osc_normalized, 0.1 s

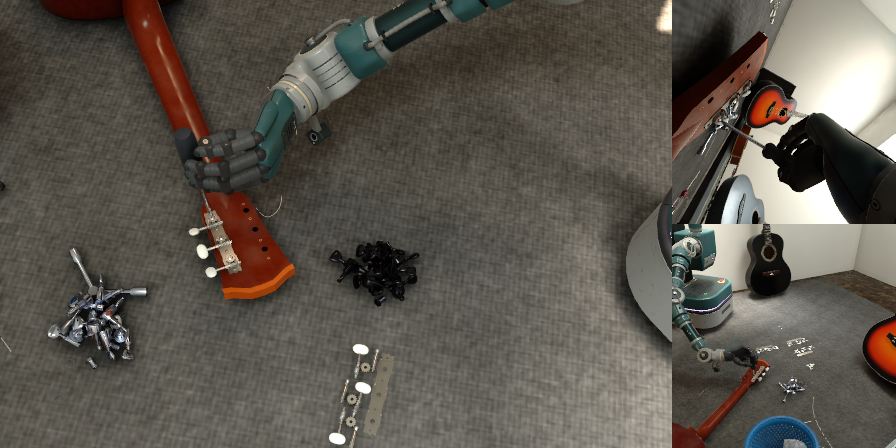R 591 -562 146, 92 -37 -11, 38 91 18, 18, tips 4 28 123, 21 60 125, 4 63 126, -13 63 123, -28 60 109. Camera 823 -87 1004, -34 -33 -88, -80 60 8

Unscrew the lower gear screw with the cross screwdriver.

[-0.002, 0.008, 0.001, -0.001, -0.007, 0.053, 0.93, 0.000, 0.000, 0.000, 0.000, 0.000, 0.000, 0.000, 0.000, 0.000, 0.000, 0.000, 0.000, 0.000, 0.000, 0.000]
